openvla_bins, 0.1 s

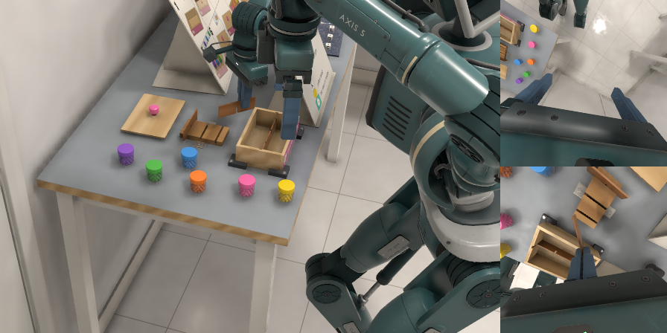R -14 -148 1614, -6 77 64, -49 -58 65, 2. L 50 -87 1020, -5 77 64, 5 64 -76, 110. Base. Camera 1024, 5 -77 -64

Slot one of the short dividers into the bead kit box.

138 130 127 126 148 143 0 128 128 128 128 128 128 255 128 128 128
